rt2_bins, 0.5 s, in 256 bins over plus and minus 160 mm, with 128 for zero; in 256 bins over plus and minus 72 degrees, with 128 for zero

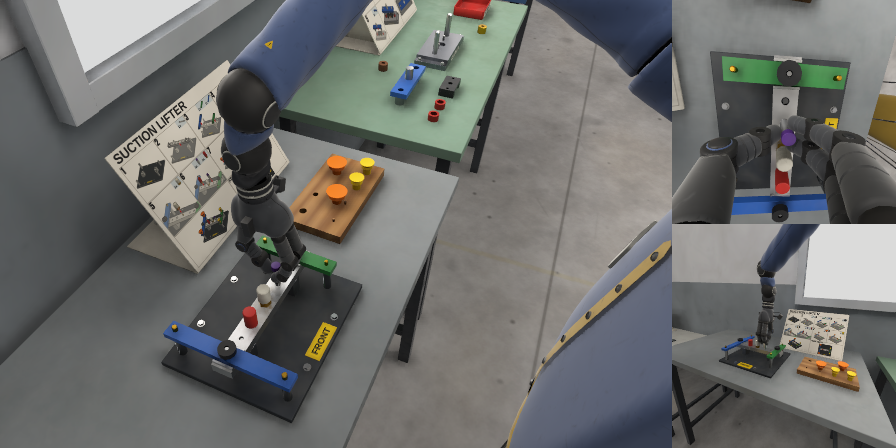R 656 42 119, -9 -1 -100, -97 -23 9, 5, tips 0 -14 176, 15 13 177, -15 13 178. Base. Camera 180 466 856, 43 -56 -71, -79 -61 0

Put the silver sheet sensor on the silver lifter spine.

0 127 128 117 128 128 128 255 128 128 128 128 128 128 128 128 128 128 128 128
